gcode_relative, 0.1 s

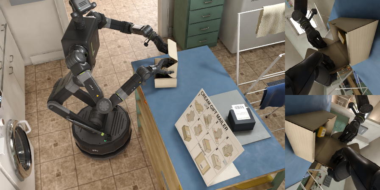R 609 -119 156, 95 10 -30, -10 99 0, 22, tips 16 31 123, 21 66 124, 4 71 124, -12 69 122, -28 70 109. L 595 91 154, 95 0 -31, 0 100 0, 17, tips 16 -35 121, 21 -65 124, 5 -68 124, -12 -68 122, -27 -70 109. Base. Camera 623 -1512 1412, -10 67 -73, 99 11 -4

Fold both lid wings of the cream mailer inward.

T1 G91 G1 X-0.2 Y1.2 Z0.7 A0.0 B0.0 C0.0 S16.7
T1 M100 (thumb) 0.0 1.0 0.0
T2 G91 G1 X-0.2 Y-1.5 Z0.0 A0.0 B0.0 C0.0 S1.4
T2 M100 (middle) 0.0 1.1 -0.5
